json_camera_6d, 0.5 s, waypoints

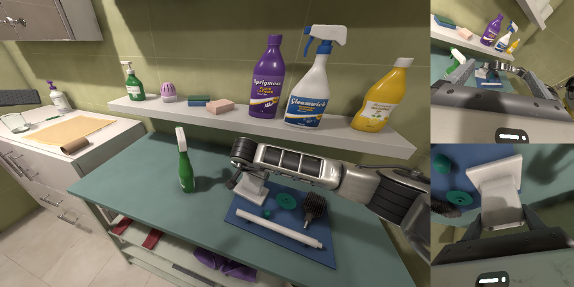R 142 108 565, 33 42 85, -82 -31 48, 79. L -240 -64 176, 82 -21 53, 55 6 -83, 110. Base. Camera 513, 0 -84 -55
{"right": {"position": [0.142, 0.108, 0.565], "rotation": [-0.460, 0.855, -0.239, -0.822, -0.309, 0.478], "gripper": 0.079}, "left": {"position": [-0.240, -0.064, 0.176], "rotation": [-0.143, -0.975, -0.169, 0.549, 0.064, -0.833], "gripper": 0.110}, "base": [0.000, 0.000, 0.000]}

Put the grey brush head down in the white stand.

{"right": {"position": [0.142, 0.108, 0.566], "rotation": [-0.459, 0.856, -0.238, -0.823, -0.309, 0.477], "gripper": 0.107}, "left": {"position": [-0.240, -0.064, 0.176], "rotation": [-0.143, -0.975, -0.169, 0.550, 0.064, -0.833], "gripper": 0.110}, "base": [-0.001, 0.000, 0.000]}
